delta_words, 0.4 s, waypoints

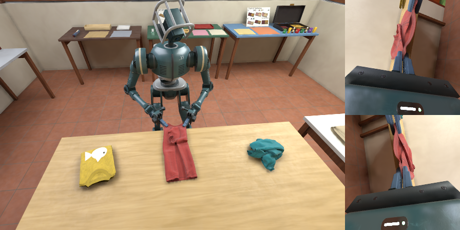R -39 841 754, 66 7 -75, 1 -100 -8, 5. L 89 840 754, -49 8 -87, -1 100 9, 5. Base. Camera 842, 0 70 72, 100 -1 0

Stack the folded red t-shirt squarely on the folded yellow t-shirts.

R right 1 up 7 near 1 tipaway 2 cw 2 open 2 L right 1 up 5 tipaway 2 cw 2 open 1 B500500500
